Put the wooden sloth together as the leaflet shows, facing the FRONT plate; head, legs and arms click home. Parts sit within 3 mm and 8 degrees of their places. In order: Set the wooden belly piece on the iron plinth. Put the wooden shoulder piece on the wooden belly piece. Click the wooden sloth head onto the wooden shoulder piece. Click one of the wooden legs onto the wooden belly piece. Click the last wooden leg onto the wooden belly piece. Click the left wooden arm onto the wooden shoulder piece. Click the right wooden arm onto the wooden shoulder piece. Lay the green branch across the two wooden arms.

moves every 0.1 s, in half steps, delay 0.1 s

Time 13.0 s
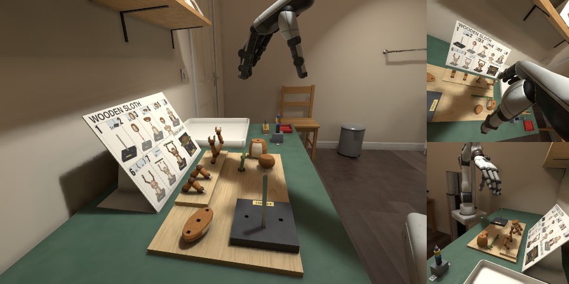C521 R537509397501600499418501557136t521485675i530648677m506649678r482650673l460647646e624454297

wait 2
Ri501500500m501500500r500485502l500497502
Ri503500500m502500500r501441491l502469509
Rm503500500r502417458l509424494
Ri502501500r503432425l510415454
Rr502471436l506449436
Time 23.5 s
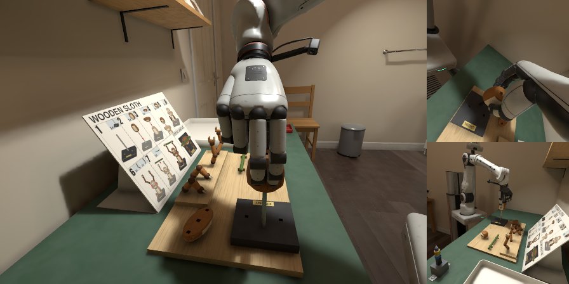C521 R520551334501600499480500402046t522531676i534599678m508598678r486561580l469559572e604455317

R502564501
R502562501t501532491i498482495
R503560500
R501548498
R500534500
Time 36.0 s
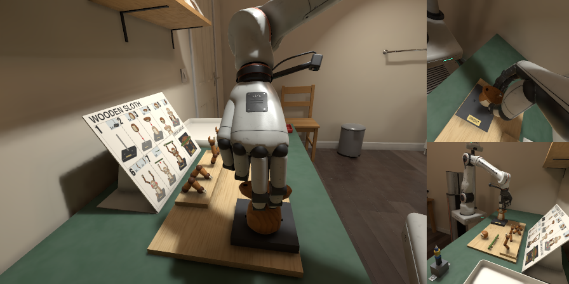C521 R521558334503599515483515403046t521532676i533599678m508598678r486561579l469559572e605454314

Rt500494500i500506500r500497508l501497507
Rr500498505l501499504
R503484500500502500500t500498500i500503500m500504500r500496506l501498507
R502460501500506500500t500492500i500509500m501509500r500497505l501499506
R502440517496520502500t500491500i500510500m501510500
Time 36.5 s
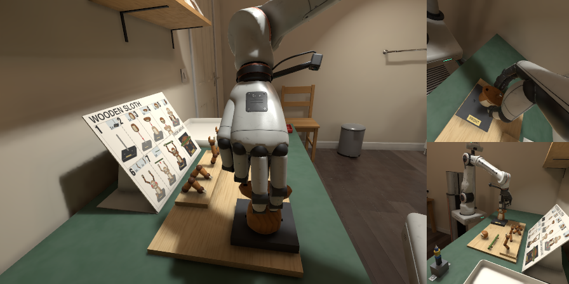C521 R521556334503599514482515403063t521524676i533608678m508609678r486556588l469556581e607454313

R501434543492544501500r500500503
R504442568489562501500r500501502l500500501
R506456588489572504500
R513476601489574504500r500501502
R518496603490574502500
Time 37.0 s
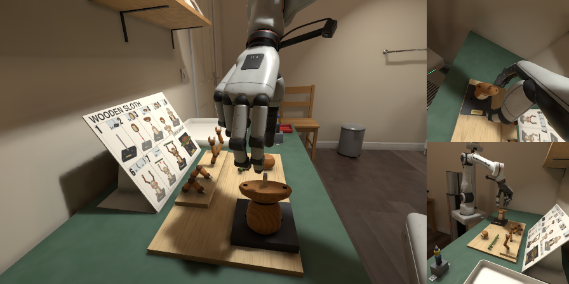C521 R521541350506600503437506422080t521516676i534617678m509618678r486556593l469556584e612454313

R523512604490574502500
R528522601492572504500
R531530601492574504500
R533532595493574502500
R536536592493574502500
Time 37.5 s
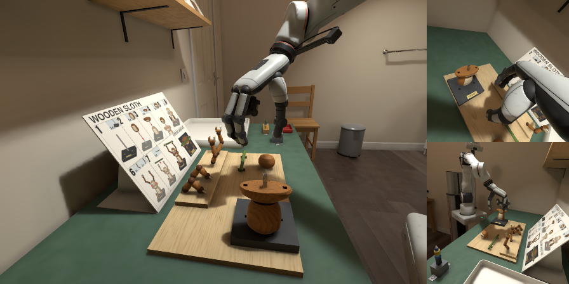C521 R527546376501599488402499481080t521516676i534617678m509618678r486557594l469556584e613454314

R537540590495572503500
R540546587495574503500
R541550583493574502500
R539554576493570502500
R535558565496566502500
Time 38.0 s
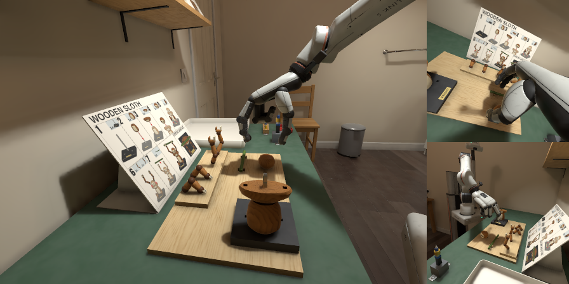C521 R536558400488597480412499548080t521516676i533617678m509618678r486557594l469556584e614454316

R527552546497554500500
R518542525500538500500
R508528509501522498500
R503516503501512498500
R502506501
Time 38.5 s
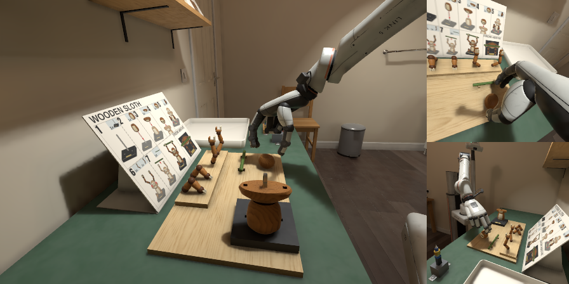C521 R540569409481596482436502577080t521516676i533617678m509618678r486557594l469556584e613454318

hold
R501500498
hold
hold
hold
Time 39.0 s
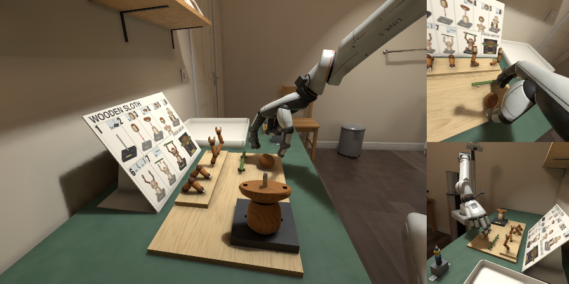C521 R541570409481597483437501577080t521516676i533617678m509618678r486557594l469556584e613454317

hold
R498500499
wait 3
R500518497t500506500i500494500m500494500
R498536496t500512500i500489500m500489500
R498544496t500512500i500488500m500488500
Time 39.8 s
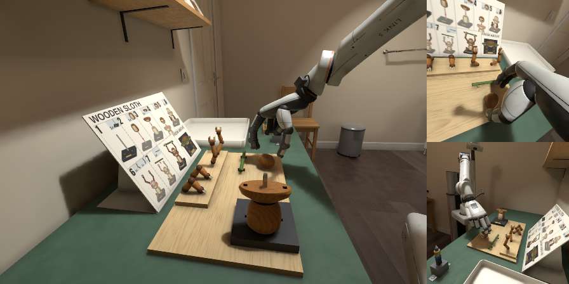C521 R540572409481597483437501577074t521519676i534614678m509614678r486557594l469556584e612454319

R498536499500498503500t500510500i500488500m500488500
R500528497t500509500i500490500m500490500
R501518498t500502500i500495500m500495500
R501508498t501504500m500497499
Rt502521495i499491497m499489496r499501497l501500497
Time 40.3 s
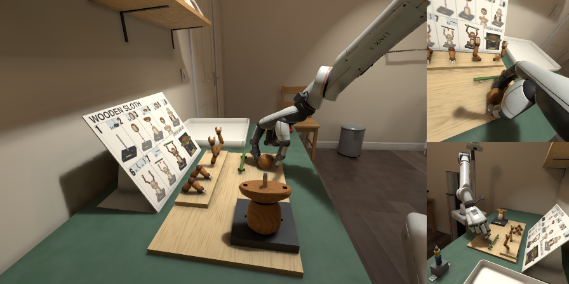C521 R540580409480596483436501577050t521529677i534600678m509601678r486557594l469556584e610455324

Rt503537489i498483495m499482493r500500496l501501496
Rt504541487i498481495m499480493r500500496
Rt503542487i497479495m499478493r500500496l501501496
Rt503541487r500500496
Rr500501496l501501497
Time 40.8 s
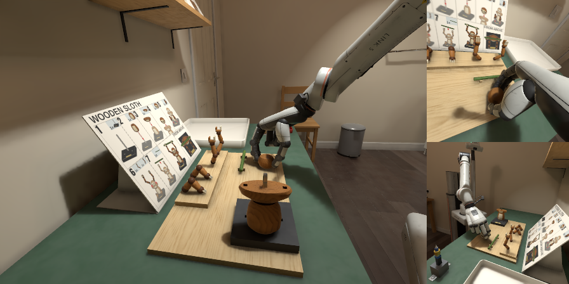C521 R540580408480596483436500577046t522532676i534599678m508600678r486557588l470557579e610455324

Rt503540488m500479493r500501496l500501497
R500496500t502536489i498481495m501481493r500501496l500501497
R499480494t502534490i498482495m501482494r499501496l500501497
R496458486500498500500t502532491i498484496m500483495r499501497l500501497
R491440464500490500500t502531492i497485496m500484495r499501497
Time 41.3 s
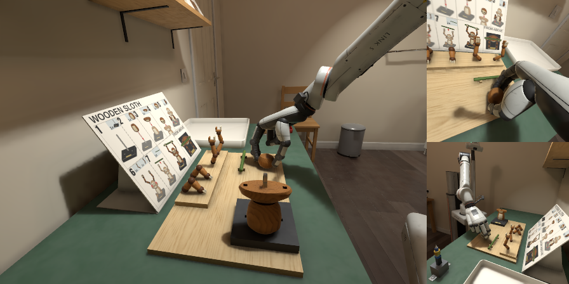C521 R539578408480596482436501577046t521531676i535598678m509600678r486558582l470559574e612454320

R484434440500480500500t502530492r500502498
R478432420500474500500t502529493m500485495l500500499
R476434410500472500500t502528493i498486497r500502499
R475438404500470500500t502530492i498485496
R472440405497470500500
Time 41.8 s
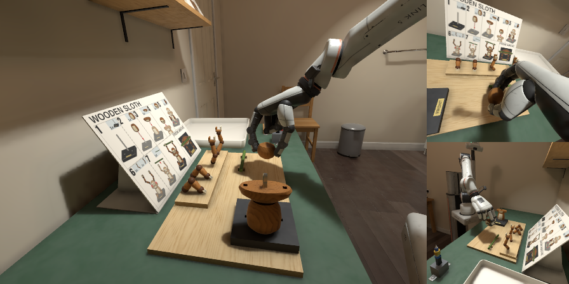C521 R535560389484597481422499563047t521531676i534598678m509600678r486561579l469559572e621454302

R471440403497470500500t502533491i497484496m500483494
R474440403497470500500t502535490i497483496m499482494
R474442403496472502500i497482496
R472444402496472502500
R470450398497470500500m500482494
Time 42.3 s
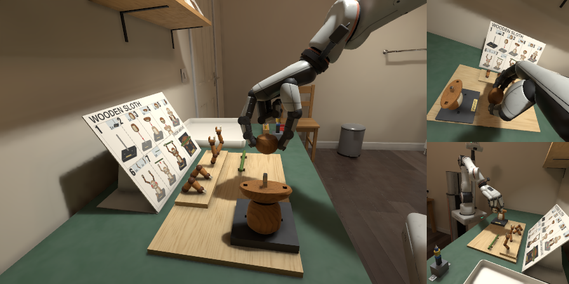C521 R528545362489597478408499540046t521532676i534598678m508600678r486561579l469559572e632456291

R472456396497470500500t503533491i497483495
R474474403496474502500
R478492414496480502500t503531492i498484496m500484495
R484510440496488502500
R493518468
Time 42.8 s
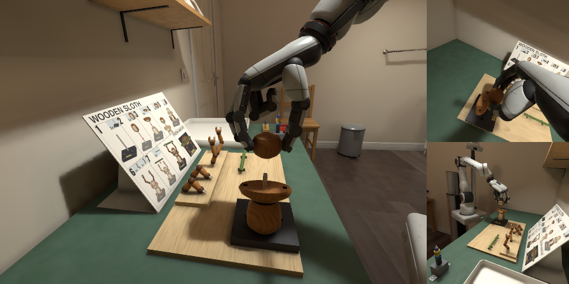C521 R521538337495597476402499519046t521531676i534598678m508600678r486561579l469559572e640458291

R497516487
R499508494
R500502497t502530492i497485496
R500500500
hold
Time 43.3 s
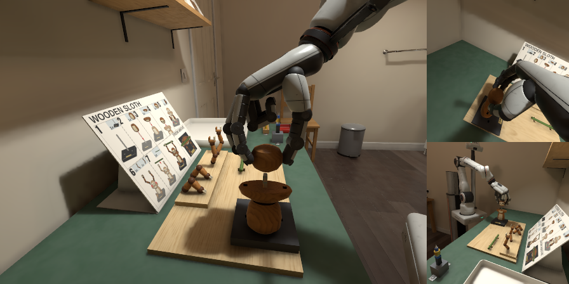C521 R521541334494597475402499518046t521531676i534598678m508600678r486561579l469559572e640458292

Rt502531492
hold
R502504501501498498500
R500508503
R500508503501498498500
R500508503
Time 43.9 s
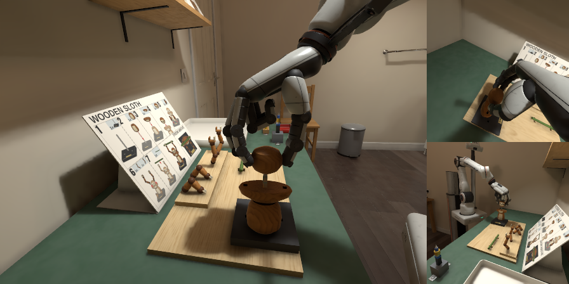C521 R521542334496597475401500517047t521531676i534598678m508600678r486561579l469559572e640458292

R502508501
R502508501
R500510500
R500510500
R503510500
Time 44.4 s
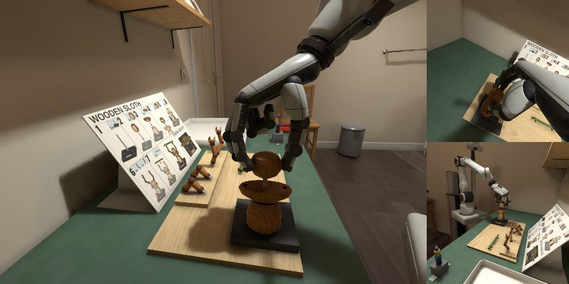C521 R521545334496597475401500516047t521531676i534598678m508600678r486561579l469559572e639457293

R502510501
R502512501
R503514500
R501516498t502532491i497483495
R500514500
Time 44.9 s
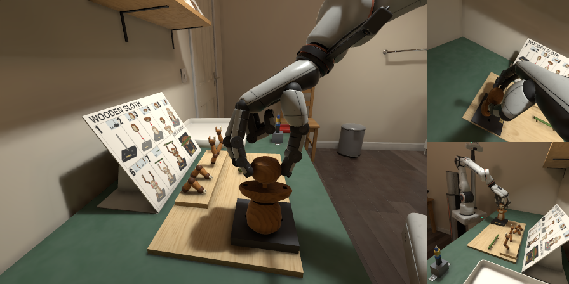C521 R521548334495597475401499516046t521531676i534598678m508600678r486561579l469559572e638457293

R502516501t503534491m501483495
R503518500t503536490i498482495m501482494
R503522500500500500500t503539489i497481495m500481494
R501524498
R501524498
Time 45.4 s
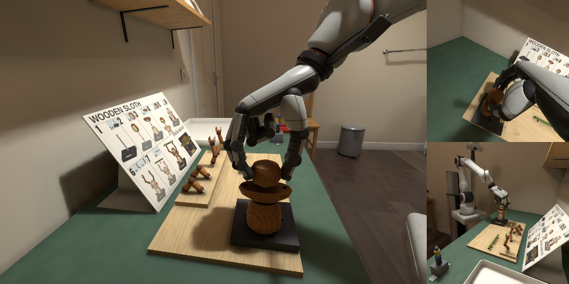C521 R521550335495597475401499517046t521531676i533598678m509599678r486561579l469559572e637457294

R503516500t502538489
R503514500
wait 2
R501508498t501521496i499490498m500490497
R501502498t500502500i500499500m500499500
Rt500499500i500501500m500501500
R501500498t500499500i499501500m500501500
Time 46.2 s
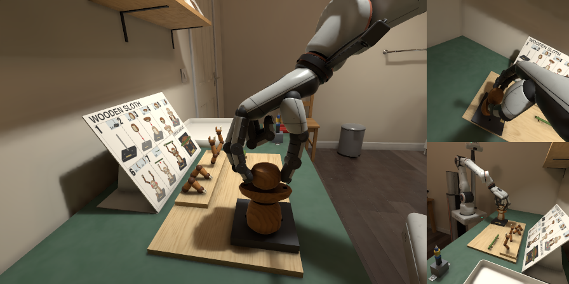C521 R521550335495597476401499517049t521530677i534599678m508601678r486561579l469559572e638457294

R503498500t500499500i499502500m500502500
R502494501t500498500i500502500m500502500
R502484501t500493500i500509500m500508500r500499502l500499502
R500470500t500492500i500511500m501511500r500497509l501497507
R500460500i500508500m501507500r500499507l501498505
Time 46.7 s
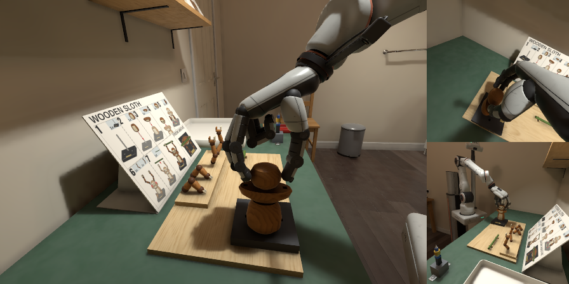C521 R521548335495597475401499517061t521524677i533607678m508608678r486560581l469558573e639457293

R502460501r500499504l501498508
R502474501r500500503
Rl501499505
R500500500r500500503
Rr500500503l501500502
